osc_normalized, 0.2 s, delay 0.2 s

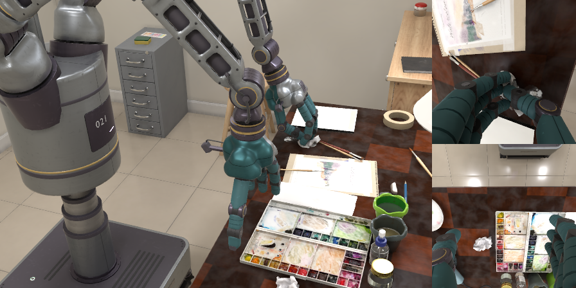R 744 -217 164, 0 0 -100, 0 100 0, 202, tips 0 -119 232, 37 117 234, 0 117 235, -37 117 234. L 748 415 32, 43 1 -90, -90 -3 -43, 0, tips 0 13 231, 37 3 231, 0 -14 237, -37 3 231. Camera 1090 -1215 1017, -34 78 -52, 93 36 -5

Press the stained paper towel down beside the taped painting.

[0.000, 0.000, 0.000, 0.000, 0.000, 0.000, -1.00, 0.000, 0.000, 0.000, 0.000, 0.000, 0.000, 0.000, 0.000, 0.000, 0.000, 0.000, 0.000, -0.037, 0.026, -0.003, 0.000, 0.000, 0.000, 1.00, 0.000, 0.000, 0.000, 0.000, 0.000, 0.000, 0.000, 0.000, 0.000, 0.000, 0.000, 0.000]
